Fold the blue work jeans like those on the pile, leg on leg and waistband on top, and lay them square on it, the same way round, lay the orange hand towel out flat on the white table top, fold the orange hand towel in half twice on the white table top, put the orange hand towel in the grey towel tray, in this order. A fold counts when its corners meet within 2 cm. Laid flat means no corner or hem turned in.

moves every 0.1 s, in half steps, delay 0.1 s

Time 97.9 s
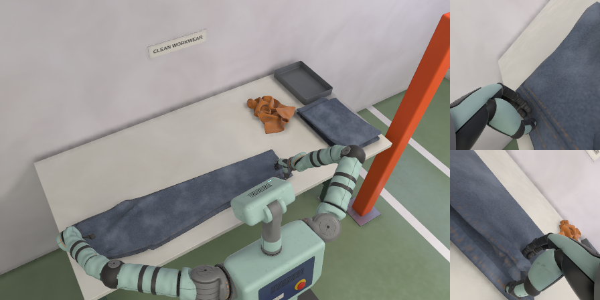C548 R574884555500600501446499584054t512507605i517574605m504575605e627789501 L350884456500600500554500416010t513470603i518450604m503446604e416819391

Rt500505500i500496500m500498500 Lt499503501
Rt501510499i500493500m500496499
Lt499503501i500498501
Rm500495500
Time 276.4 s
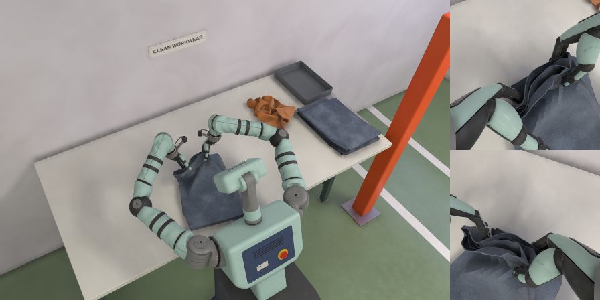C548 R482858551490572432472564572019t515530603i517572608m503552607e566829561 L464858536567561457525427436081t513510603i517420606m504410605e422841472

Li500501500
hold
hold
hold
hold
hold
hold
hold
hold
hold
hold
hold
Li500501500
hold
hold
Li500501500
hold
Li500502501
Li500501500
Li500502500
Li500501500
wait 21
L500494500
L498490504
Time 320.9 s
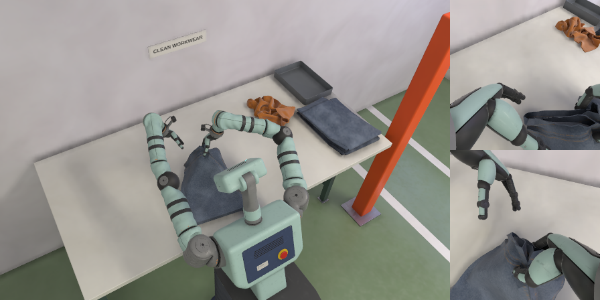C548 R481848551478573435471559576019t515531603i517572608m503552607e569825560 L454847562567563462512440421081t512510603i518412605m503411606e449827492

R503500497
R502502496504500502500
R503504494507500502500
R505508493507500502500
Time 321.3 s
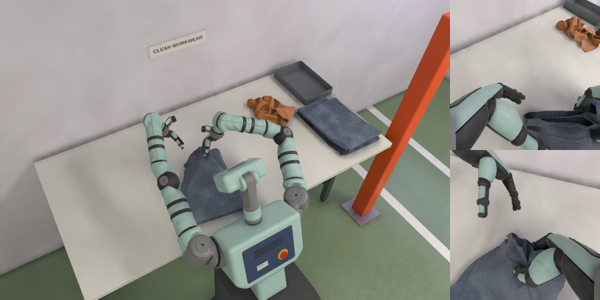C548 R481849550478574437470556577019t516531603i517572608m503552607e570825560 L454847562567563462512439421081t512510603i518412605m503411606e449827492

R505510493508500503500
R505510493508500503500
R505510493507500505500
R505512490508500503500
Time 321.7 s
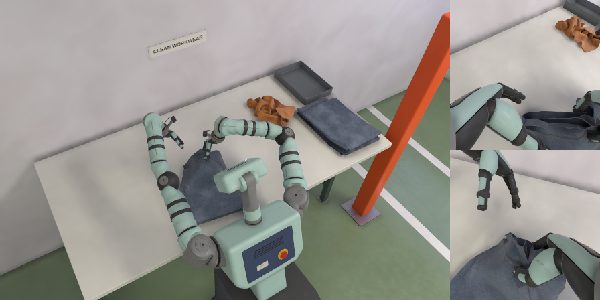C548 R482853550476577442469551580018t516531602i517572608m503552607e572827561 L454847562567563462512440421081t512510603i518412605m503411606e449827492

R505510490508500503500
R505510493507500502500
R505512493507498502500
R505512490508498503500
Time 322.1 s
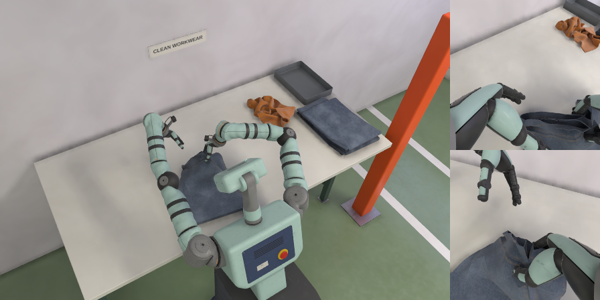C548 R483856549474580446468545583018t516531602i517572608m503552607e574828562 L454846562567563462512440421081t512510603i518412605m503411606e449827492

R505510490508500503500
R505510490508500503500
R508512490508500503500
R506510492507500502500
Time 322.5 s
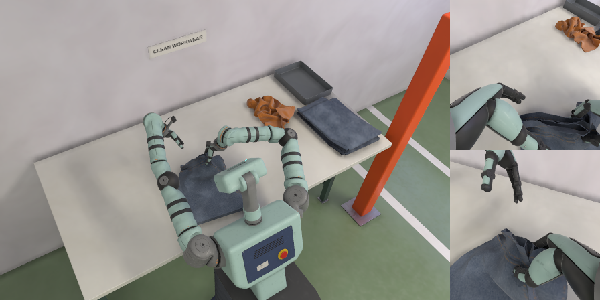C548 R484860547472583452466539586018t516532602i517573608m503552607e576830562 L454847562567563462512440421081t512510603i518412605m503411606e449827492

R505506493506500503500
R503504492504500502500
R502504493503500500500
hold
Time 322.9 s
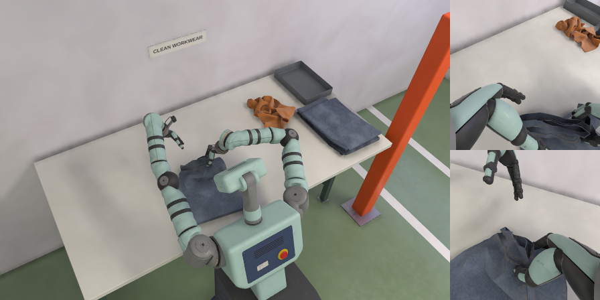C548 R485862546471584455466535587017t516532602i517573608m503552607e577831562 L454847562567563462512439421081t512510603i518412605m503411606e449827492

hold
hold
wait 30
B503500500
B512500500
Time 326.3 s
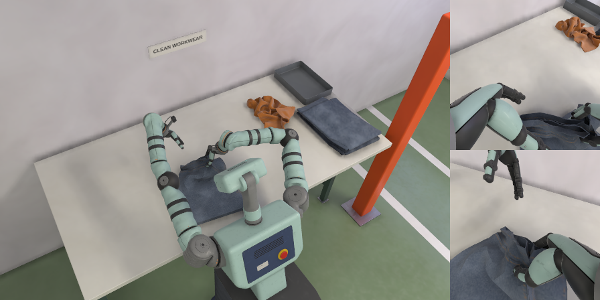C548 R485862546471584455466535587017t516532602i517573608m503552607e577831562 L454846562567563462512440421081t512510603i518412605m503411606e449827492

B521500500
B522500500
B514500500
hold
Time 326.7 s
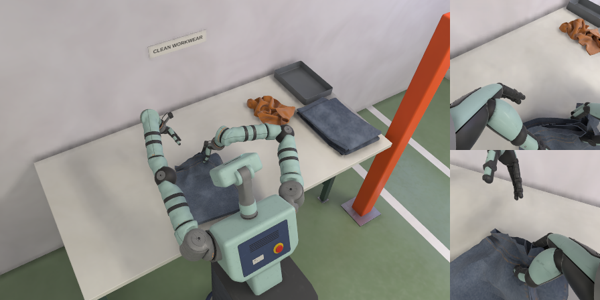C548 R480863554471584455466535587017t516532602i517573608m503552607e573831569 L449848570568563461512439422081t512510603i518412605m503411606e445827498

hold
hold
R500498500 L503504489
hold
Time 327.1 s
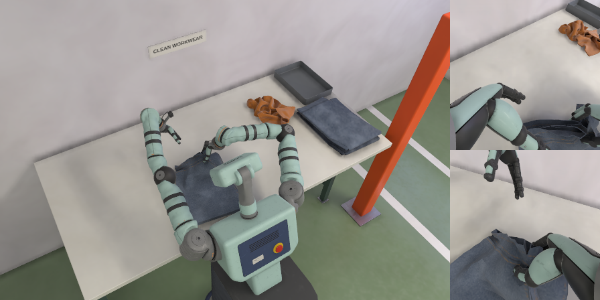C548 R481861552470585456466534588017t516532602i517573608m503552607e573830570 L450846568567564462512440421081t512510603i518412605m503411606e444827499

hold
hold
hold
hold
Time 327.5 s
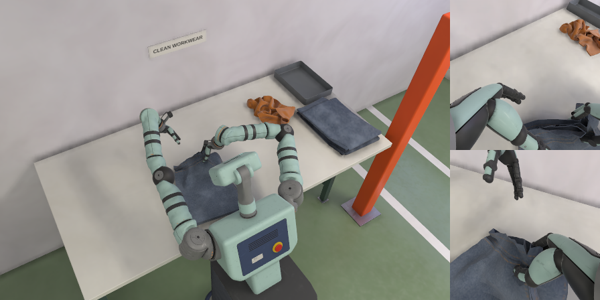C548 R480862554471584455466535587017t516532602i517573608m503552607e573831570 L450847569567563462512439421081t512510603i518412605m503411606e443828499

hold
hold
hold
hold
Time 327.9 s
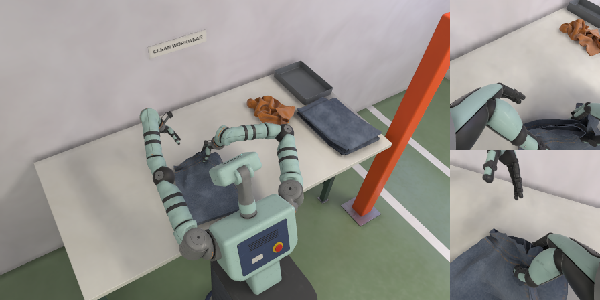C548 R480862554471584455466535587017t516532602i517573608m503552607e573831570 L450847569567563462512439421081t512510603i518412605m503411606e443828499

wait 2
L503498492
hold
R500496500
R500498503497500500500
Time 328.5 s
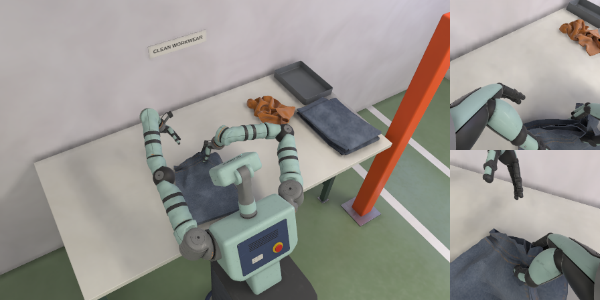C548 R480862553471584455466535587017t516532602i517573608m503552607e573831570 L450847569567563462512440421081t512510603i518412605m503411606e443827499

R497500506494500497500
R495500510492500497500
R495502513492500497500
R494504514492500497500
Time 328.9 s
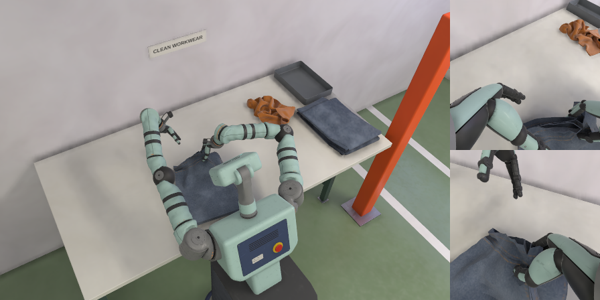C548 R479863555472583452467539586017t516532602i517573608m503552607e572832570 L450846569567563462512440421081t512510603i518412605m503411606e443827499

R494504517490500498500
R494502517489500497500
R494502517490502495500
R494504517490502495500
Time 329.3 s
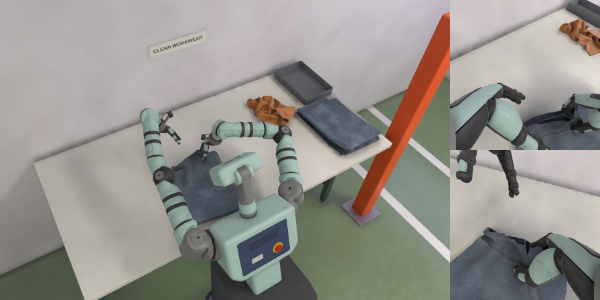C548 R478864559475579445467547582017t516532602i517572608m503552607e570833570 L450846569567563462512440421081t512510603i518412605m503411606e443827499

R494504517489500497500
R494504517490500498500
R494502517492500497500
R496502517492500497500
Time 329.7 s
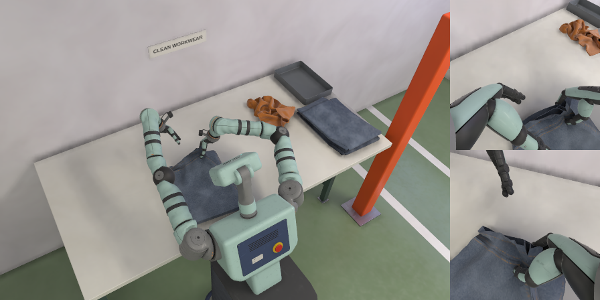C548 R476866563477575439469554578018t516532602i517572608m503552607e568835570 L450846569567563462512440421081t512510603i518412605m503411606e443827499

R496502517492502497500
R494504517492502497500
R494504517493500498500
R495504518493500498500
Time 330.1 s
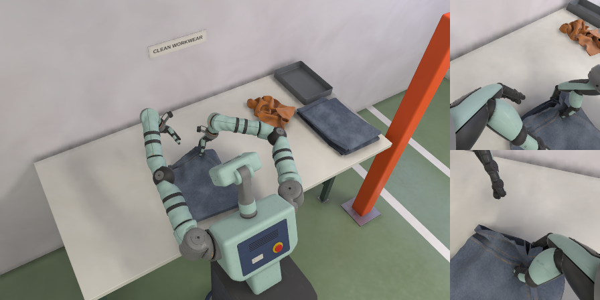C548 R475867567479571433471561574018t516531602i517572608m503552607e565837570 L450846569567563462512440421081t512510603i518412605m503411606e443827499

R496502517492500497500
R498502513494500497500
R498500510496500498500
R498498507496502498500
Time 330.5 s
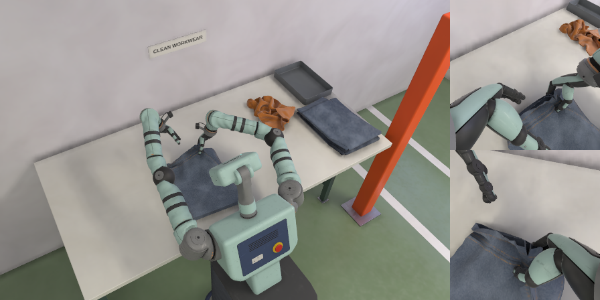C548 R474869571481568429472565570018t516531602i517572608m503552607e562838570 L450847569567563462512440421081t512510603i518412605m503411606e443827499

hold
hold
R501496499
hold
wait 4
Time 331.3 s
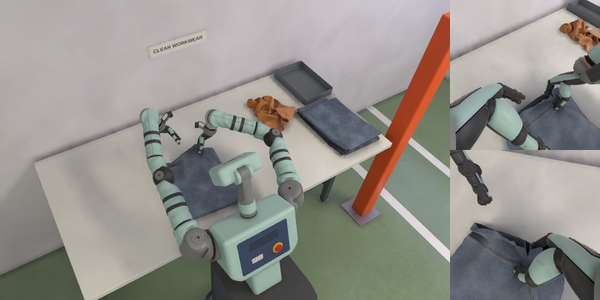C548 R474869572480567428473567569018t515531602i517572608m503552607e561838569 L450846569567563462512440421081t512510603i518412605m503411606e443827499

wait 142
R501494499 L505502490
R502490496 L506508492501500499500
R503488494 L506512492502500496500
R505488493 L507516493502500496500
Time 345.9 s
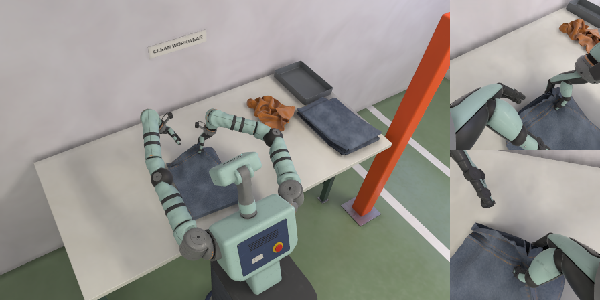C548 R474868571480567428473567569018t516531602i517572608m503552607e561838569 L450848569568563462512440421081t512510603i518412605m503411606e441829498

R505486493 L507522493502500496500
R505484493 L509524492502500496500
R505484493 L509524495503502494500
R505484493 L507526496503502494500
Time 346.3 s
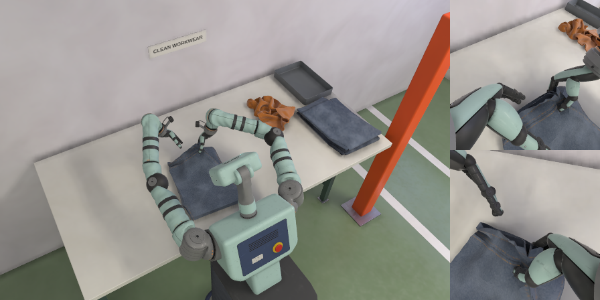C548 R474866570480567428473567570018t516531602i517572608m503552607e562836569 L452853568569561462509440420081t512510603i518412605m503411606e436835496

R505486493 L506526495502500496500
R503488494 L506526495503500494500
R504490496 L504526496503502494500
R504492496 L503526497500504494500
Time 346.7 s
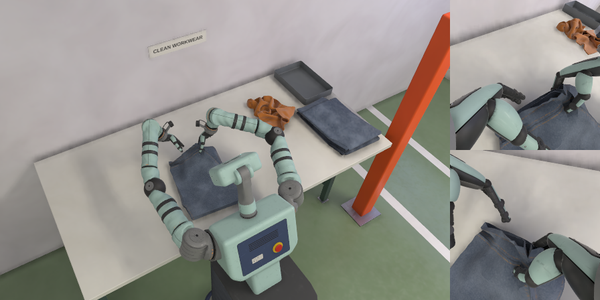C548 R475864569480567428473567570018t516531602i517572608m503552607e562835569 L453860568572559463506442419081t512510603i518412605m503411606e433842495

R503492497 L506528497500506494500
R503490497 L506530497502506496500
L503530497503506494500
R502492496 L503528497503506494500
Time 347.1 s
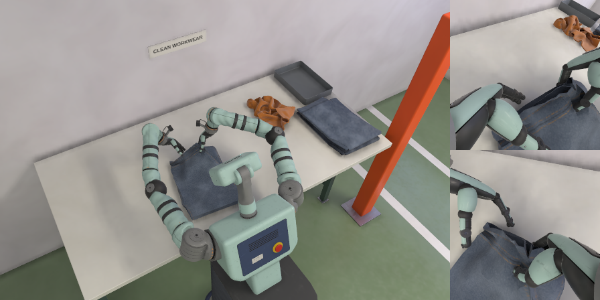C548 R475863569480567428473567570018t516531602i517572608m503552607e563835569 L453867569572557460500442418081t512510603i518412605m503411606e433846496

L503524497500506494500
R503494497 L503518494500506494500
L508514488497504497500
L511510482493502495500
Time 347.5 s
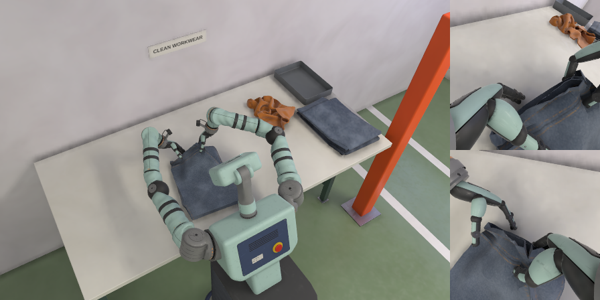C548 R476863569480567428473567570018t516531602i517572608m503552607e563834569 L454873569573553457494442418081t512510603i518412605m503411606e435849497

L512506478493500495500
L514504477492500497500
L512500478
L508498482496500498500
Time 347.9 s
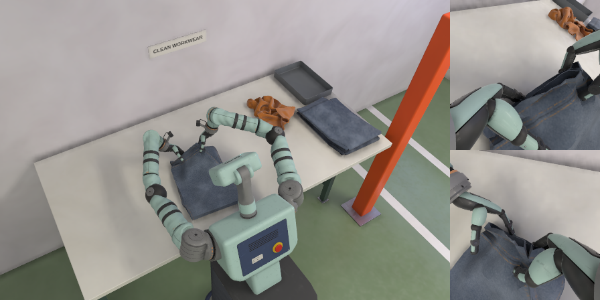C548 R476863569480567428473567570018t516531602i517572608m503552607e563834569 L456874565574549454492438422081t512510603i518412605m503411606e433853495

hold
L503498494
hold
hold
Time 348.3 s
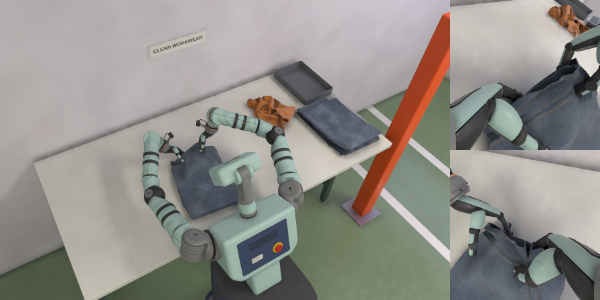C548 R476863569480567428473567569018t516531602i517572608m503552607e563834569 L457875564574548453492437423081t512510603i518412605m503411605e431854494

Li500498499
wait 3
Li500496499
hold
hold
Li501500500
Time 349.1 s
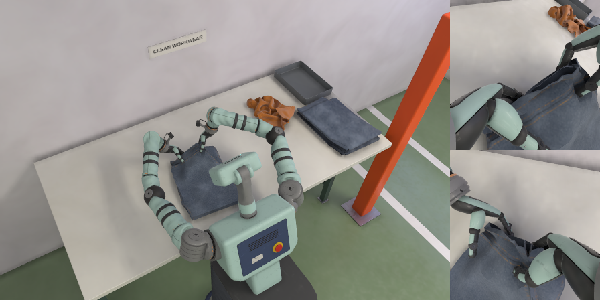C548 R476863569480567428473567569018t516531602i517572608m503552607e563834569 L457875564574548453492437423081t512510603i518410604m503411605e431854494

Li500501501
hold
hold
hold
hold
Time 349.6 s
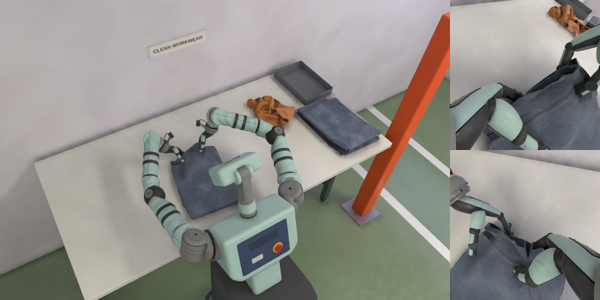C548 R476863569480567428473567569018t516531602i517572608m503552607e563834569 L457875564574548453492437423081t512510603i518412605m503411605e431854494

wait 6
Li500498499
hold
hold
hold
Li500496499
hold
hold
Li500501500
hold
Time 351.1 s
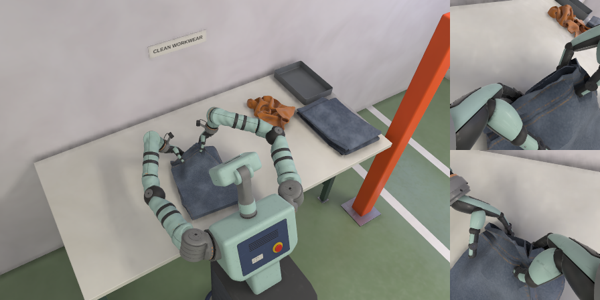C548 R476863569480567428473567569018t516531602i517572608m503552607e563834569 L457875564574548453492437423081t512510603i518409604m503411605e431854494

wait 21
L505496493
L506498492499500499500
L506500489
L508500485497500500500
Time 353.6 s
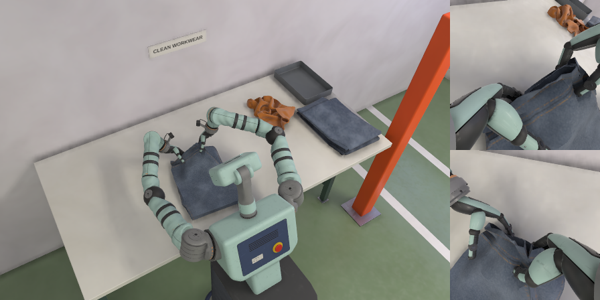C548 R476863569480567428473567569018t516531602i517572608m503552607e563834569 L457875563575547453491437423081t512510603i518411604m503411605e431854493

L509498483496500498500
L511498482496500498500
L511498482496500498500
L511496482496498498500
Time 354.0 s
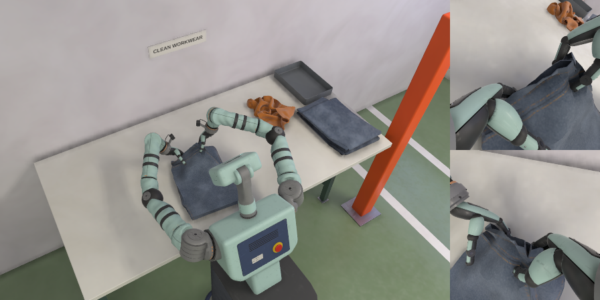C548 R476863569480567428473567569018t516531602i517572608m503552607e563834569 L459875561575545452491435425081t512510603i518410604m503410605e429856491

L511492482497498500500
L509490483499498501500
L509488483498496504500i500501500
L509486483498496504500
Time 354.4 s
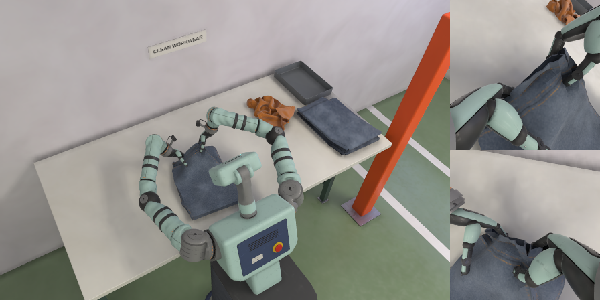C548 R476863569480567428473567569018t515531602i517572608m503552607e563834569 L461874558576544452492433426081t512510603i518410604m503410605e426858488

L509484486498496504500i500502500
L508484488498496504500i500502501
L508482490497494506500i500504501
L506480492498494507500i500506502m500501499
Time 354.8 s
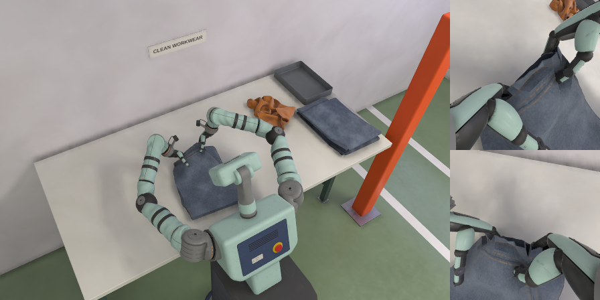C548 R476863569480567428473567569018t515531603i517572608m503552607e563834569 L462872555575547454497432427081t512510603i518411603m503410605e423857486

L505482493500494506500i500507502
L505484493498496504500i500507502
L503484494498498504500i500506501
L502486496500498503500i500506501
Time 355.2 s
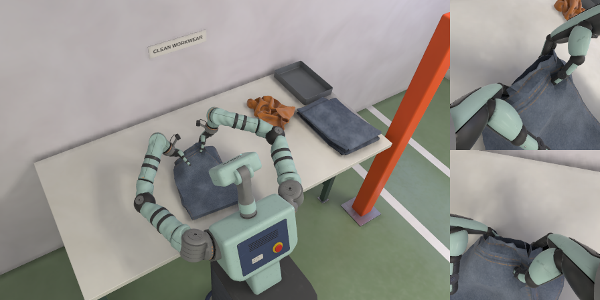C548 R476863569480567428473567569019t515531603i517572608m503552607e563834569 L463869554575549457504431428081t512510603i518416605m504411604e422854485

Li500506501m500500501
Li500507502m500499501
hold
hold
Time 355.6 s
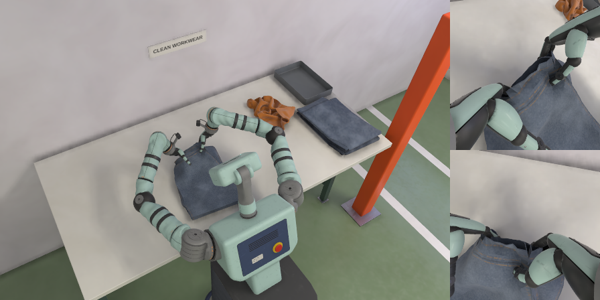C548 R476863569480567428473567569019t515531603i517572608m503552607e563834569 L463868554575550457505431428081t512510603i517420606m504411605e422853485

Li500503500
Li500501500
hold
Li500501500
Li500501500
Li500501500
Li500501500
Li500501500
hold
Lm500501500
hold
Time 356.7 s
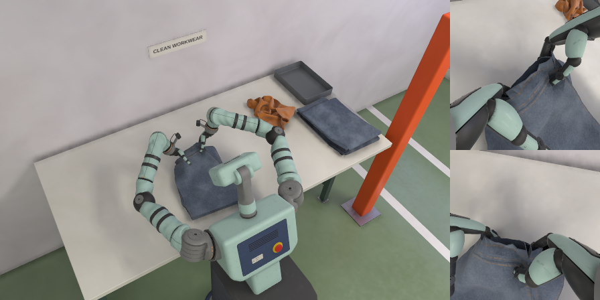C548 R476863569480567428473567569019t515531603i517572608m503552607e563834569 L463868554575550457505431428081t512510603i517419606m504410605e422853485

Li500502501
Li500503501
Li500502501
Li501502500
hold
Li501501500
hold
hold
Li500501500
hold
hold
Lm499500500
Li500502500
hold
Li500503501
Li500504501
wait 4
Lm501500500
hold
hold
hold
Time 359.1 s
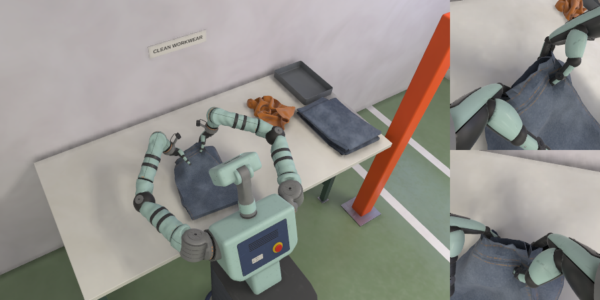C548 R476863569480567428473567569019t515531603i517572608m503552607e563834569 L463868554575550457505431428081t512510603i517420606m504410605e422853485

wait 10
L500496497500498503500t500495501i500502501m499502500
L499496499500496503500t500491501i500503500m499505500
L499496499t500491501i500501499
L499496499500498503500t500494500i500500499m500505500
L499494499500496503500t500494500i500502499m500505500
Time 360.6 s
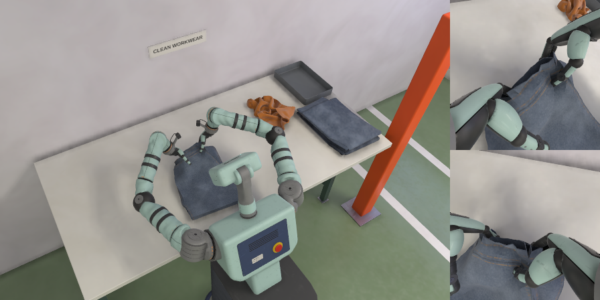C548 R476863569480567428473567569019t515531603i517572608m503552607e563834569 L463868554575551458507431428073t513503604i517421606m503414605e422853485

L499494499500496503500t500494500i500504500m500505500
L499496499500498503500t500494500i500505500m500505500
L499496499500498503500t500494500i500506500m500505500
L497496497501498504500t500495500m500505500
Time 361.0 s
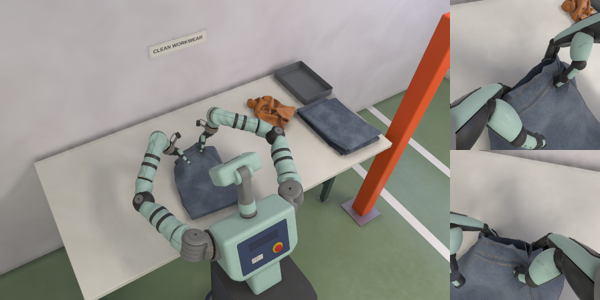C548 R476863569480567428473567569019t515531603i517572608m503552607e563834569 L462867555575553460510431429063t513496604i517423605m503419605e421852485

L497496497501498504500t500495500i500505500m500505500
L499494499498496504500t500495500i500506500m500505500
L497494500t500496500m500505500
L497496500500498503500t500496500i500506500m500505500
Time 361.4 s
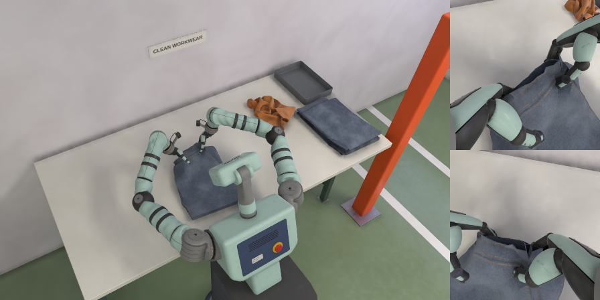C548 R475863569480567428473567569019t515531603i517572608m503552607e563834569 L461867555574555462514431429052t513490604i517428605m503424605e421851484

L499496499500498503500t500497500i500505500m500505500
L497496497500496503500t500497500i500505500m500505500
L497496497500496503500t500497500i500505500m500505500
L499494499500498503500t500497500i500505500m500505500
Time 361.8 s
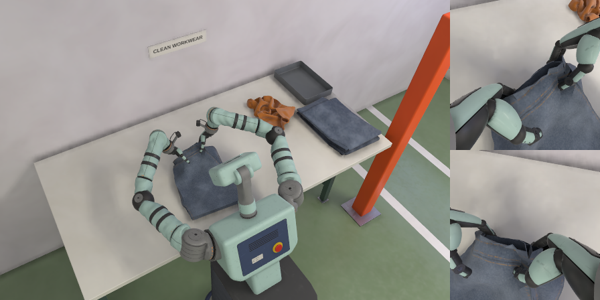C548 R476863569480567428473567569019t515531603i517572608m503552607e563834569 L460867556574556463517431430043t513486604i517433605m503429605e421850484

L499494499500498503500t500497500i500505500m500505500
L499496499500498503500t500497500i500505500m500505500
Lt500497500i500505500m500505500
Lt500497500i500505500m500505500
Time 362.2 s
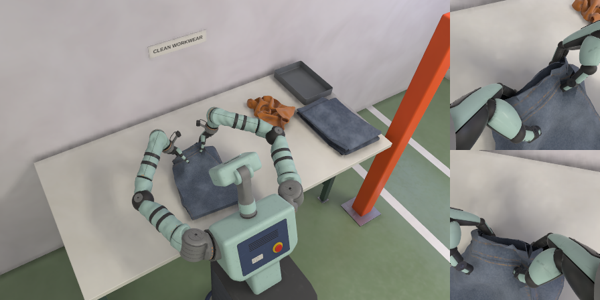C548 R476863569480567428473567569019t515531603i517572608m503552607e563834569 L460867556574557464519431430035t513483604i517437605m504433605e421849484

Lt500497500i500505500m500505500
Lt500496500i500506500m500505500
Li500506500m500506500
Lt500496500i500506500m500506500
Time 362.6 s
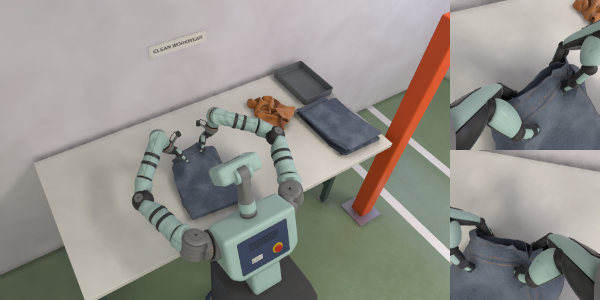C548 R476863569480567428473567569019t515531603i517572608m503552607e563834569 L460867556573557464519431430027t513480604i518442606m504438606e421849484

Lt500496500i500507499m500506499
Lt500496500i500507499m500507499
Lt500496500i500507499m500506499
Lt500495500i500506500m500506500
